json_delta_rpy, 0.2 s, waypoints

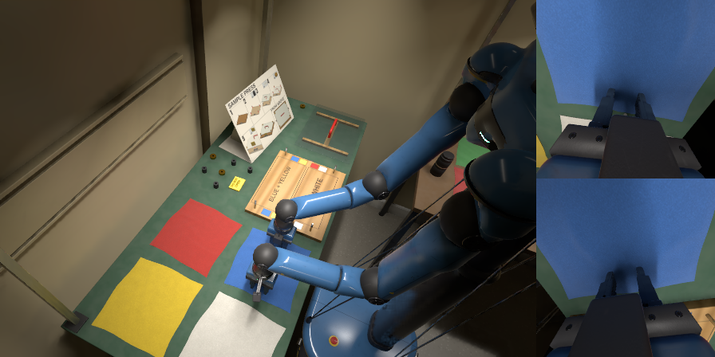R 458 95 -7, 0 0 -100, 100 3 0, 38. L 454 274 -7, 0 0 -100, -100 -2 0, 39. Base. Camera 345 702 1069, 20 -63 -75, -91 -40 9

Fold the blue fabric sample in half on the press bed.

{"right": {"position": {"x": 0.1, "y": 0.1, "z": -3.3}, "grip": 0.30}, "left": {"position": {"x": 0.2, "y": 0.1, "z": -3.2}, "rotation": {"roll": -0.1, "pitch": 0.0, "yaw": 0.0}, "grip": 0.31}, "base": {"forward": -0.1, "left": 0.0, "turn_left": 0.0}}
